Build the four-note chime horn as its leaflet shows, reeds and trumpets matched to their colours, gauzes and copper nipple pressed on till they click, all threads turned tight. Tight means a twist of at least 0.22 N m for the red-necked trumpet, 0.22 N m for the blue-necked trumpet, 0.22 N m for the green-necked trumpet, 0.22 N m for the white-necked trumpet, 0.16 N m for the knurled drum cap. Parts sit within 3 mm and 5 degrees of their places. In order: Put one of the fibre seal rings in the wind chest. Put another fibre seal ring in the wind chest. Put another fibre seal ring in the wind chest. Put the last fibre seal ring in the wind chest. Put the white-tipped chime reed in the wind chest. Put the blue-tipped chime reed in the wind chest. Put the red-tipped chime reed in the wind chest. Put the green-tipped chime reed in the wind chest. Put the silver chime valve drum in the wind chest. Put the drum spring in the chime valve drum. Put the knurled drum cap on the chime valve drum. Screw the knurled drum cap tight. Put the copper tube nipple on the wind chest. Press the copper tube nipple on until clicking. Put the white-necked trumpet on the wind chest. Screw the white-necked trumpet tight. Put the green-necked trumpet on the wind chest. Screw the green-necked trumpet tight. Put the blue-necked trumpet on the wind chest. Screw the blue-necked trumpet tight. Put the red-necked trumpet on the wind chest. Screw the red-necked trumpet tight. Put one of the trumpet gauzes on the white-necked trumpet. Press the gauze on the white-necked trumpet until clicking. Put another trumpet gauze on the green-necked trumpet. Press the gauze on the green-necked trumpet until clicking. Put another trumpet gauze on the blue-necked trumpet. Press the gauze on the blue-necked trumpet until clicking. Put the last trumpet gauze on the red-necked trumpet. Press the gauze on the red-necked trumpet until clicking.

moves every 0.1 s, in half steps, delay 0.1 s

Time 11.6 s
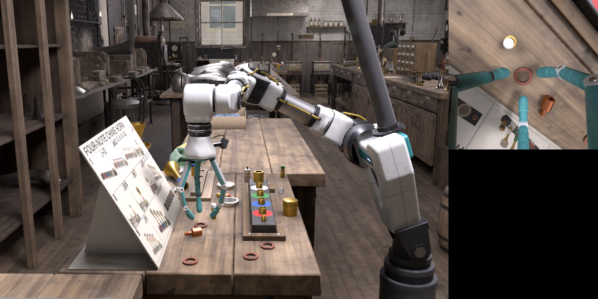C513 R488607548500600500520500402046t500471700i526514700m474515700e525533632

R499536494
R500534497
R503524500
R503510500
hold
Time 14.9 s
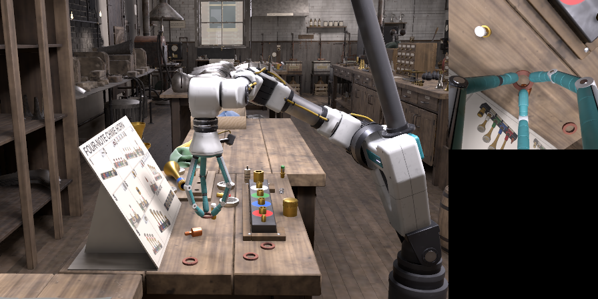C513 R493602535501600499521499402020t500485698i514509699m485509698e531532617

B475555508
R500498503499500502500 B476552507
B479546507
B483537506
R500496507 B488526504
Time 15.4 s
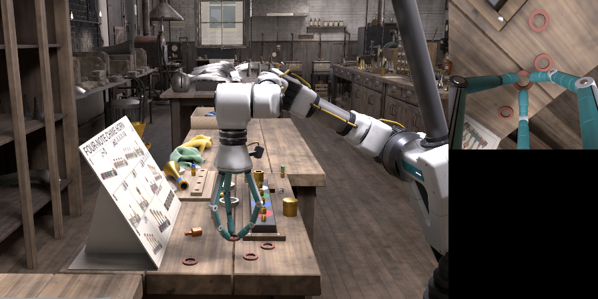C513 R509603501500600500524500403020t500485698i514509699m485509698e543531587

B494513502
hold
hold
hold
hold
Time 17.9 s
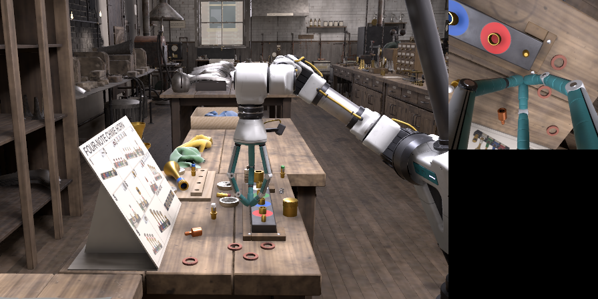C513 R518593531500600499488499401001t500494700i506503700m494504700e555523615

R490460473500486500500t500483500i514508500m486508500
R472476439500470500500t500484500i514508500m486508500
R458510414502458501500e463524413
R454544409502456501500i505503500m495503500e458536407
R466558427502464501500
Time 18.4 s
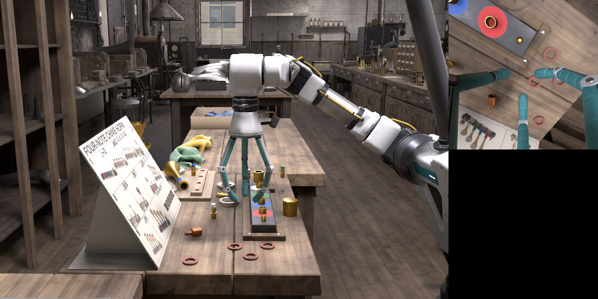C513 R514589523500600499503499400043t500471700i524514700m476514700e552524606

R479560453500476500500
R492546477
R497524493499496502500
hold
hold
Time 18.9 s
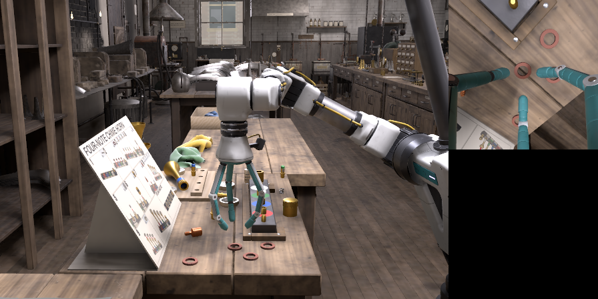C513 R509600513501600500520500402046t500470700i525515700m475514700e547531597

R502500497
R502514497
R503530500
R503548500e489522505
R503558500e489522505
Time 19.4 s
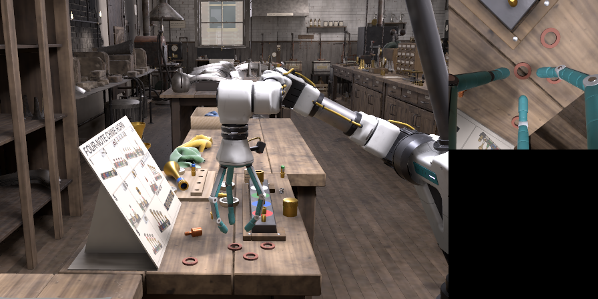C513 R509603513500600500520500402046t500470700i525515700m475514700e546532597

R501552498e488526504
R501542498e489524502
R501524498
hold
hold
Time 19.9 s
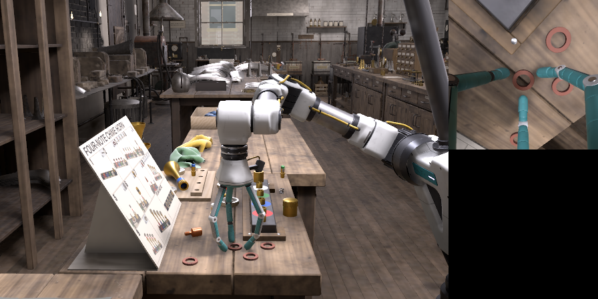C513 R508613513500600500520500402046t500470700i525514700m475514700e545535598

hold
Rt500503500i498499500m503499500
Rt500505500i496498500m505498500
Rt500505500
Rt500505500i496498500m504498500
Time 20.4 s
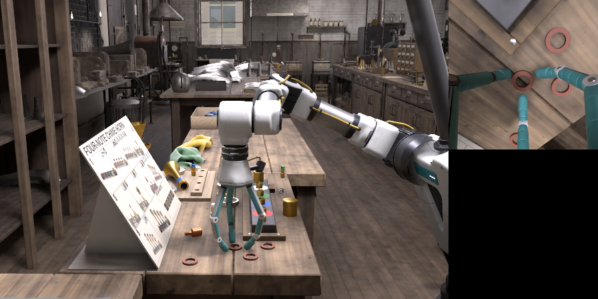C513 R509613513500600500520500402040t500474699i523513699m477513699e544536598

Rt500505500i496498500m504498500
Rt500505500i496498500m504498500
Rt500505500i496498500m504498500
Rt500505500i496498500m504498500
Rt500501500i499499500m501499500
Rt500505498i494496498m506496498
R503498500t500507498i491495497m509494497
R503480502t500507498m509495497
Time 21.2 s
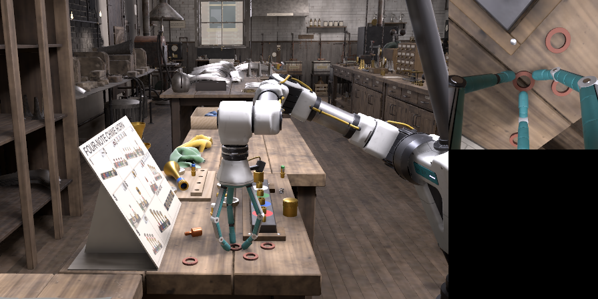C513 R509613513500600500520500402030t500480700i519511699m482511699e544536598

R505456511500504500500
R513438541500514500500t500505498i494496498m507496498
R521432575500526500500t500506498i493496498m507496498e528466568
R527440604500534500500t500507498i492495497m509495497e540462594
R530450618500538500500t500508498i490494497m510494497
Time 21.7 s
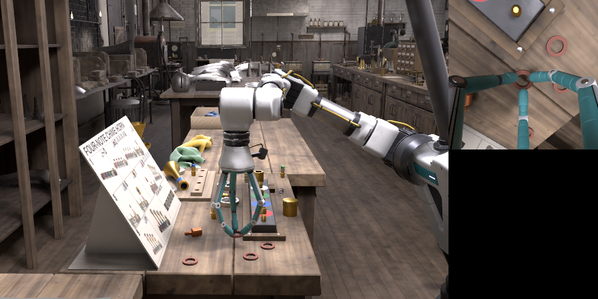C513 R510605519500600500513500401020t500484698i514509698m486508698e547532604

R530460621500540500500m511493496
R532466622501542498500i489493496e549490605
R532468622501542498500e557490603
R533472623501542498500
R532476625501542498500
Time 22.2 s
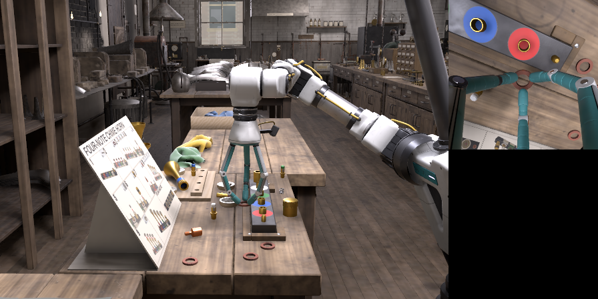C513 R516596546499600499482499402020t500484698i514509698m486508698e559526629

R532480625503542500500e564512596
R532482625503542500500e568518594
R534484626503542500500e571524591
R534488626501544498500e572534589
R532494625501544498500e572540585
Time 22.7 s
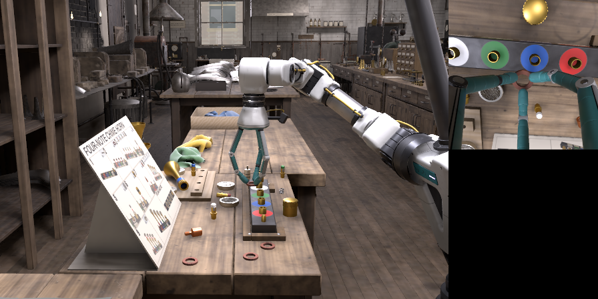C513 R523592575499600499452499412020t500484698i514509698m486508698e574529651

R532502622501542498500e571548579
R530512614503538500500e562562572
R522528587503530500500e540568557
R514536554503518500500
R508528523
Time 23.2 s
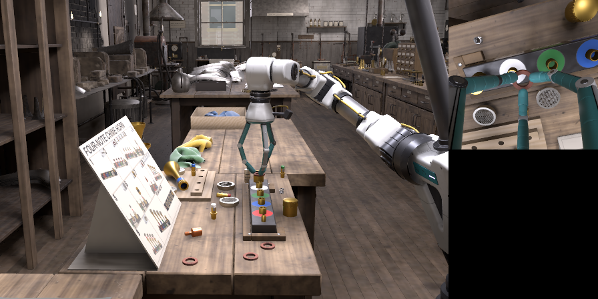C513 R529593601500600499428499431020t500484698i514509698m485508698e589540668

hold
R503502500
R502498497500502500500
hold
hold
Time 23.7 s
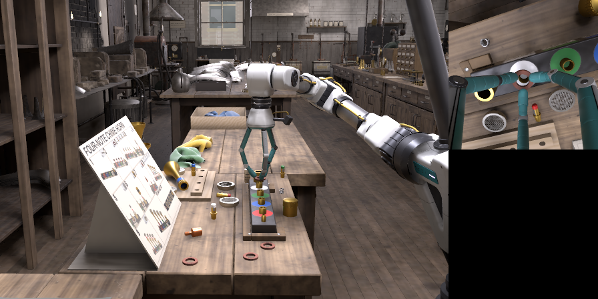C513 R529597604500600500425500434020t500484698i514509698m486508698e590543670

R501498498499500504500
R498502499497500508500
R498506499
R500506497
R501504498
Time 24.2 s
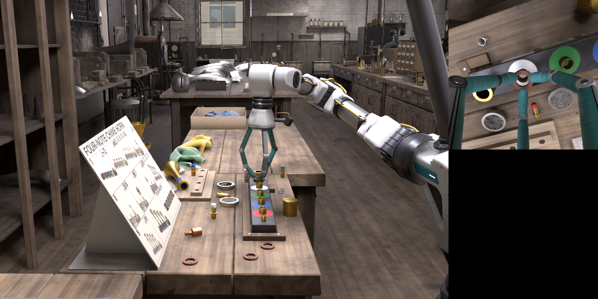C513 R529598604497600499425497434020t500484698i514509698m486508698e591545671

hold
hold
R502498497
R502498497
hold
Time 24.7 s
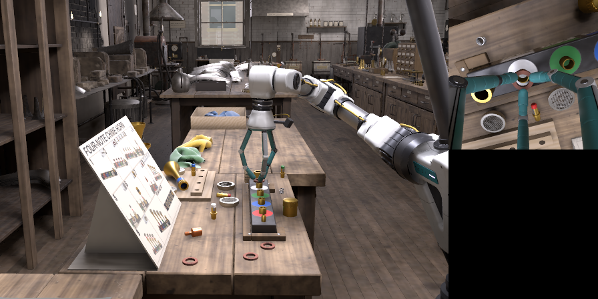C513 R529599604497600499425496434020t500484698i514509698m486508698e591545672

R502500497
hold
R501502498
R503504500502498501500
R503508500502486501500
R504514498500476500500
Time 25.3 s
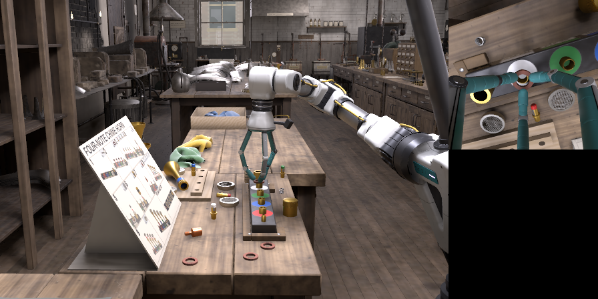C513 R529600604496600499425497434020t500484698i514509698m486508698e591546672

R501520498500478500500
R501524498
hold
R502508497
hold
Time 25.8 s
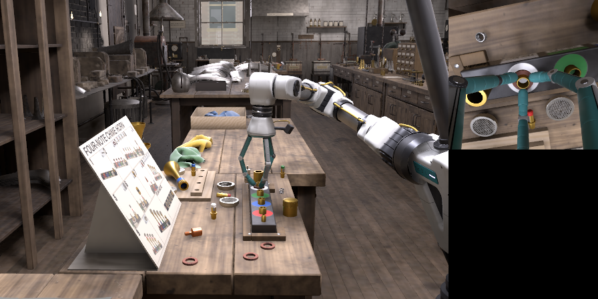C513 R529604604497600499433497426020t500484698i514509698m485508698e591548673

hold
Rt500507498i492494497m509495497
Rt500499500i499499499m501499499
Rt500490501i508504501m492505501
Rt500487501i511506501m489506501
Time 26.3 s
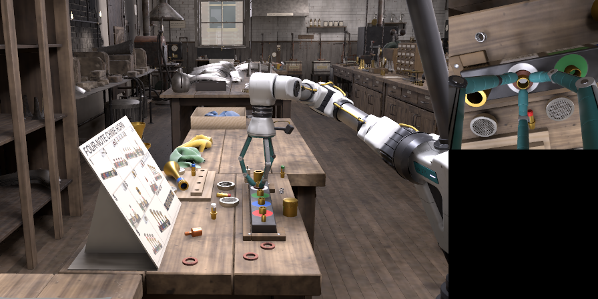C513 R529604604496600499433497426020t500484698i514509698m485508698e591548673

Rt500485502i511506502
hold
Rt500497500i502501500
Rt500499500
R502486497
R502466490
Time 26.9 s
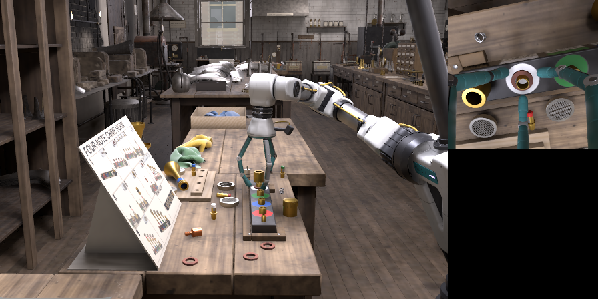C513 R529605604497600499433497426047t500469699i526515699m475514699e591548673

R501450464500502500500t500501500e483466479
R500446430500506500500e466448462
R499450400501510498500e448436442
R500460381501510498500e440436432
R500472371501512498500e439436423
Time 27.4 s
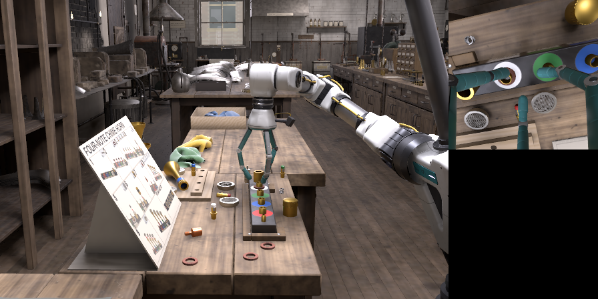C513 R529596594497600499431497428047t500470699i526515699m475514699e586540666

R500480368500512500500e440444419
R501486369498512499500e442450415
R500490371498512499500e442456408
R500494371498512499500e446460406
R500498368498512499500e448466403
